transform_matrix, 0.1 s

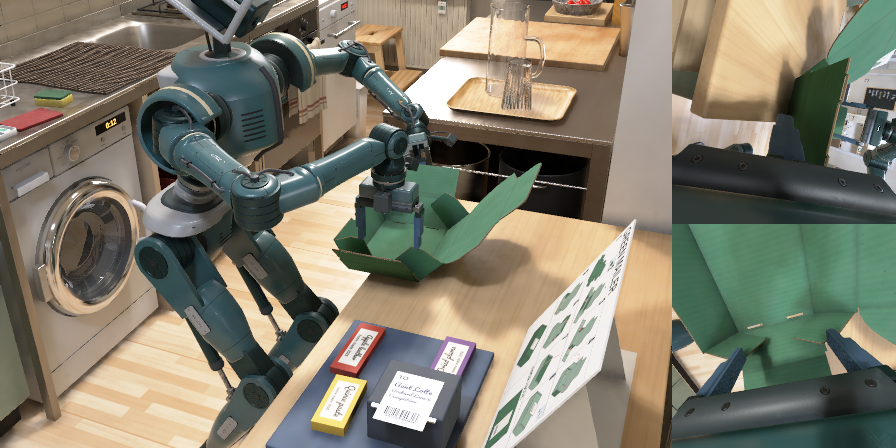R 463 -121 898, 2 0 -100, 100 0 2, 109. L 428 224 853, 40 -75 -52, 3 -56 83, 0. Base. Camera 945 -1433 1682, -37 80 -47, 91 40 -2
right matrix: 0.000 1.000 0.023 0.463 1.000 0.000 -0.004 -0.121 -0.004 0.023 -1.000 0.898; gripper: 0.109
left matrix: 0.916 0.025 0.400 0.428 0.344 -0.561 -0.753 0.224 0.205 0.827 -0.523 0.853; gripper: 0.000
base: 0.000 0.000 0.000

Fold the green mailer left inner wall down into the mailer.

right matrix: -0.005 1.000 -0.002 0.458 1.000 0.005 -0.004 -0.121 -0.004 -0.002 -1.000 0.885; gripper: 0.071
left matrix: 0.918 0.022 0.397 0.429 0.340 -0.561 -0.755 0.220 0.206 0.827 -0.523 0.861; gripper: 0.039
